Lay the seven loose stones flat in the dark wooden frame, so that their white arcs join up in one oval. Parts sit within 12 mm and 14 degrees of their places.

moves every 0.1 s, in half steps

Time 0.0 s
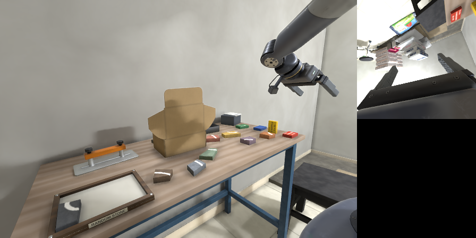C512 R625516400578560515478504597110e593438320

hold
B504502500
B515506500
B529511500
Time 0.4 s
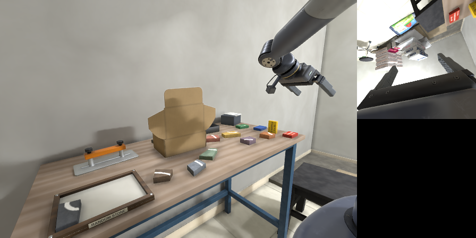C512 R622516403578561515478504597110e590438322

R496502505 B541515500
B549519500
B553520500
B554521500
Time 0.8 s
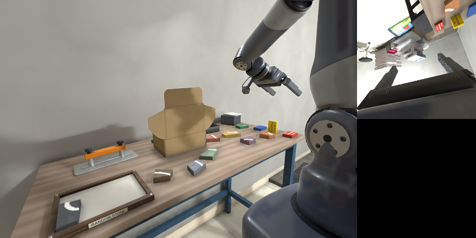C512 R605516420578560515478504597110e575438337

B549519499
B540516499
B528511500
B515505500
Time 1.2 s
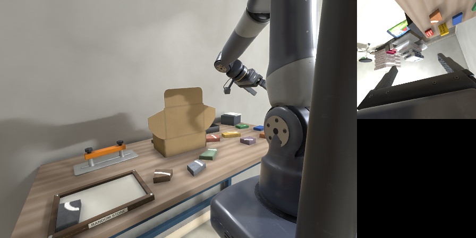C512 R593516431578560515478504598110e561438351

hold
hold
hold
hold
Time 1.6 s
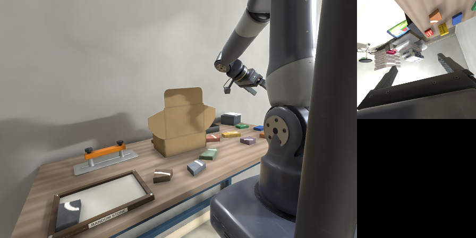C512 R593516431578560515478504598110e561438352

hold
hold
R501500498500500500460
R495498496500500500460
R488496493500500500460
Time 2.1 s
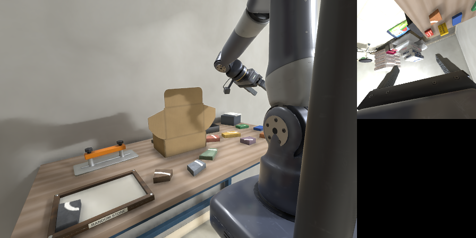C512 R593516431578560515478504598096e561438351

R470502484499496502467
R450512474500490506500
R432522465499486508500
R418530457499484508500
